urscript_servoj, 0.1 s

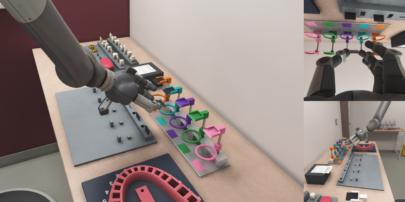R joints 29 55 36 123 -11 -36 -110, 659 164 1006, 65 47 -60, -57 82 3, 25, tips 0 -26 177, 30 39 178, 0 23 179, -30 38 178. Torso joints 926. Base. Camera 722 -516 1463, -8 83 -56, 99 12 4
servoj([0.4997, 0.9629, 0.6305, 2.1438, -0.1856, -0.6337, -1.9179])
rq_move(213)
set_thumb([0.000, -0.026, 0.177])
set_index([0.030, 0.039, 0.178])
set_middle([0.000, 0.023, 0.179])
set_ring([-0.030, 0.038, 0.178])
set_torso([0.926])
set_base([0.000, 0.000, 0.0000])

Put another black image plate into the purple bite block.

servoj([0.6236, 1.0929, 0.6703, 2.1288, -0.3386, -0.7942, -1.8862])
rq_move(237)
set_thumb([0.000, -0.015, 0.173])
set_index([0.030, 0.038, 0.178])
set_middle([0.000, 0.005, 0.172])
set_base([0.000, 0.000, -0.0004])
